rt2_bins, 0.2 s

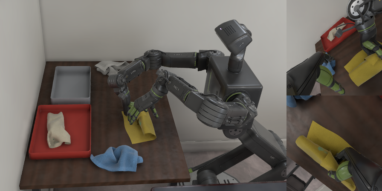R 421 -42 843, -90 1 -43, 43 11 -90, 19, tips 16 24 126, 22 60 127, 4 56 126, -13 52 123, -28 50 109. L 442 126 951, -10 0 -100, -100 -1 10, 96, tips 15 10 124, 21 -102 125, 4 -104 126, -13 -105 122, -28 -103 103. Base. Camera 640 1392 1935, -12 -82 -56, -99 11 6

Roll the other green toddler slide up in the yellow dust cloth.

0 129 129 127 128 137 128 245 128 128 128 128 128 128 128 128 128 128 128 128 128 128 128 128 128 128 128 128 128 0 128 128 128 128 128 128 128 128 128 128 128 128 128 128 128 128 128 128
